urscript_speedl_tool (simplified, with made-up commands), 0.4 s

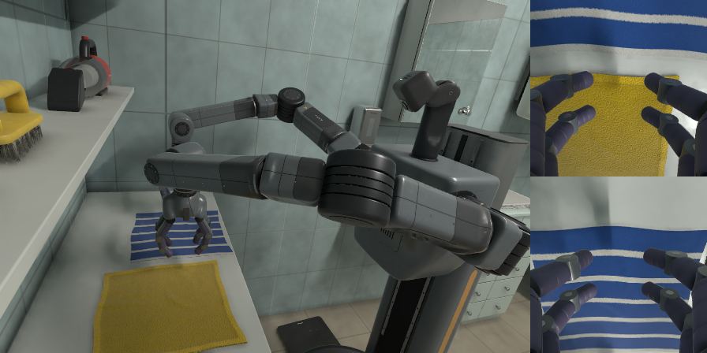R -259 498 1030, 0 100 3, 95 -1 31, 56, tips 22 -38 176, 22 37 176, -22 37 176, -22 -37 176. L -174 504 738, -4 99 13, 95 0 31, 56, tips 22 37 176, 22 -38 176, -22 -38 176, -22 38 176. Camera 1445, 4 35 94, 99 -11 0

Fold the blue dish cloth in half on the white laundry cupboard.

right: speedl(in_tool([0.002, -0.005, 0.084, 0.00, -0.06, 0.02]), a=5)
right: rq_move(161)
right: set_thumb([0.000, 0.000, 0.000])
right: set_index([0.000, 0.000, 0.000])
right: set_middle([0.000, 0.000, 0.000])
right: set_ring([0.000, 0.000, 0.000])
left: speedl(in_tool([0.153, 0.012, 0.095, 0.00, -0.25, 0.03]), a=5)
left: rq_move(161)
left: set_thumb([0.000, 0.000, 0.000])
left: set_index([0.000, 0.000, 0.000])
left: set_middle([0.000, 0.000, 0.000])
left: set_ring([0.000, 0.000, 0.000])
